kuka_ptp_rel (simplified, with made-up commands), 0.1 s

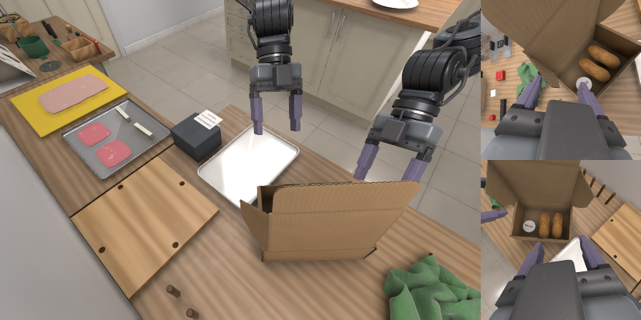R joints -23 8 -39 119 34 -52 -25, 357 -48 1104, 61 20 -77, 42 -90 10, 72. L joints -4 39 -43 112 5 -48 1, 429 163 1067, 64 -16 -75, -64 -65 -41, 72. Torso joints 741. Base. Camera 715 -49 1446, -60 -13 -79, -20 98 -1

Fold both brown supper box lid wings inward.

R: PTP_REL {A1 -0.89, A2 0.69, A3 1.12, A4 0.57, A5 0.70, A6 0.82, A7 0.74}
L: PTP_REL {A1 -1.37, A2 0.24, A3 3.18, A4 1.44, A5 -5.02, A6 0.35, A7 5.88}
L: GRIP(72.0)
